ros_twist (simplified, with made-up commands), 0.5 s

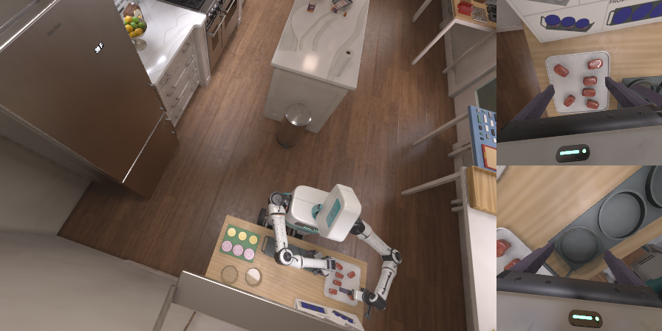R 299 159 132, 0 0 -100, -74 -67 0, 128. L 410 398 212, 0 0 -100, 3 -100 0, 128. Base. Camera 397 -417 1704, -38 -4 -92, -28 96 8

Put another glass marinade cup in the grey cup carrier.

right_twist: {linear: {x: 0.050, y: -0.091, z: 0.114}, angular: {x: 0.00, y: 0.00, z: 0.00}}
right_gripper: {position: 0.128}
left_twist: {linear: {x: 0.000, y: 0.000, z: 0.000}, angular: {x: 0.00, y: 0.00, z: 0.00}}
left_gripper: {position: 0.128}
cmd_vel: {linear: {x: 0.000, y: 0.000}, angular: {z: 0.000}}
